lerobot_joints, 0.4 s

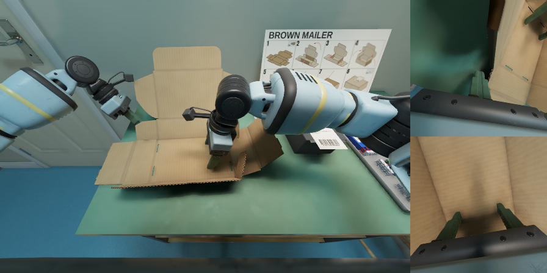R joints 121 23 -87 105 90 -80 -13, 473 -14 17, -1 21 -98, 100 7 0, 81. L joints 108 45 -67 78 106 -88 -37, 588 233 30, -11 -52 -85, -91 -29 29, 0. Torso joints 293. Base. Head 0 50. Camera 225 0 389, 65 0 -76, 0 -100 0
{"right_j1.pos": 121.1, "right_j2.pos": 23.3, "right_j3.pos": -87.5, "right_j4.pos": 104.7, "right_j5.pos": 90.0, "right_j6.pos": -80.2, "right_j7.pos": -12.7, "right_grip.pos": 73, "left_j1.pos": 108.1, "left_j2.pos": 44.8, "left_j3.pos": -66.8, "left_j4.pos": 78.1, "left_j5.pos": 106.3, "left_j6.pos": -88.1, "left_j7.pos": -36.6, "left_grip.pos": 0, "t1.pos": 292.7, "forward.pos": 0.0, "left.pos": 0.0, "turn_left.pos": 0.0, "pan.pos": 0.1, "tilt.pos": 49.7}

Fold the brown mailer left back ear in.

{"right_j1.pos": 120.9, "right_j2.pos": 23.4, "right_j3.pos": -87.7, "right_j4.pos": 104.9, "right_j5.pos": 89.5, "right_j6.pos": -80.0, "right_j7.pos": -12.5, "right_grip.pos": 73, "left_j1.pos": 108.3, "left_j2.pos": 53.1, "left_j3.pos": -67.1, "left_j4.pos": 95.7, "left_j5.pos": 102.8, "left_j6.pos": -80.8, "left_j7.pos": -14.8, "left_grip.pos": 0, "t1.pos": 291.8, "forward.pos": -0.1, "left.pos": 0.0, "turn_left.pos": 0.0, "pan.pos": 0.1, "tilt.pos": 49.7}
